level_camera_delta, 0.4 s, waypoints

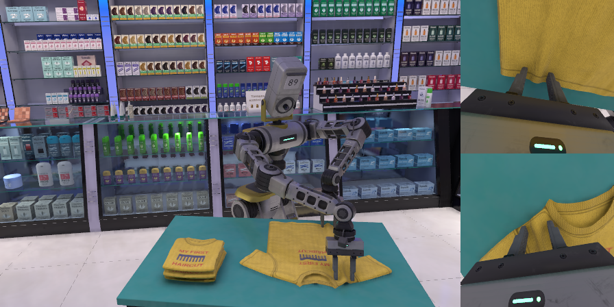R 347 663 997, -3 98 -21, -99 0 14, 40. L 402 665 1378, -1 100 0, -99 0 14, 40. Base. Camera 679, -1 24 97, 100 3 0

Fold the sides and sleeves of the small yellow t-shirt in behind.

R499503499500500500494 L500503500500500499495 B500500500
